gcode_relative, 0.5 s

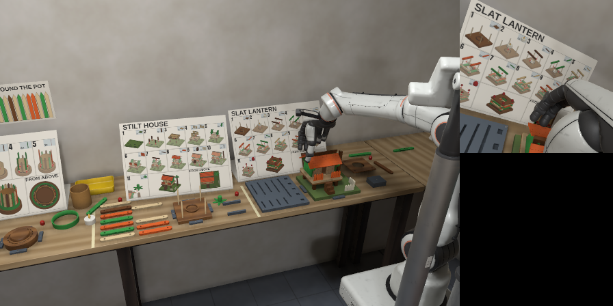R 609 118 164, 4 12 -99, 96 -27 1, 75, tips 22 18 177, 34 112 178, 8 115 178, -14 57 94, -31 56 84. Base. Camera -609 780 871, 85 -25 -46, -28 -96 -1

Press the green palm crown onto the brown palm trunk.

G91 G1 X-10.8 Y114.1 Z-3.1 A-2.4 B0.8 C-7.5 S37.4
M100 (thumb) 0.0 16.2 0.0
M100 (index) 0.0 -13.7 0.1
M100 (middle) 0.8 -18.6 0.1
